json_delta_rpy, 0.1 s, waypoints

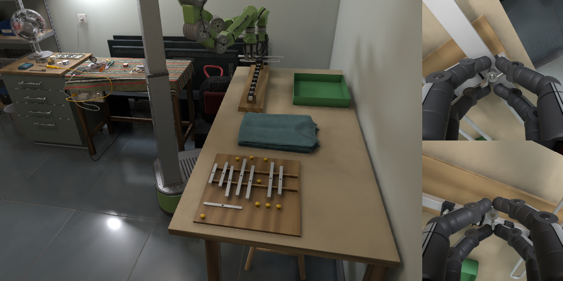R 456 39 163, 0 0 -100, 10 100 0, 0, tips 17 -8 146, 18 8 146, -18 8 146, -18 -7 146. L 603 211 113, 0 0 -100, 88 47 0, 3, tips 18 10 147, 18 -9 147, -18 -9 147, -18 9 147. Base. Camera -251 -1776 827, 20 82 -54, 96 -26 -4

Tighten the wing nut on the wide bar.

{"right": {"position": {"x": -0.2, "y": 0.5, "z": 0.1}, "rotation": {"roll": 0.0, "pitch": 0.0, "yaw": -0.3}, "thumb": {"thumb_x": -0.1, "thumb_y": 6.0, "thumb_z": -2.6}, "index": {"index_x": 1.0, "index_y": -9.4, "index_z": -3.9}, "middle": {"middle_x": 1.0, "middle_y": -7.4, "middle_z": -2.6}, "ring": {"ring_x": 1.0, "ring_y": 8.1, "ring_z": -3.6}}, "left": {"position": {"x": -0.2, "y": 0.0, "z": 0.1}, "rotation": {"roll": -0.1, "pitch": 0.0, "yaw": -17.3}, "grip": 0.02, "thumb": {"thumb_x": 0.1, "thumb_y": -1.1, "thumb_z": 0.0}, "index": {"index_x": 0.0, "index_y": 0.6, "index_z": -0.1}, "middle": {"middle_x": 0.0, "middle_y": -0.7, "middle_z": -0.1}, "ring": {"ring_x": 0.0, "ring_y": 0.5, "ring_z": -0.1}}, "base": {"forward": 0.0, "left": 0.4, "turn_left": 0.0}}
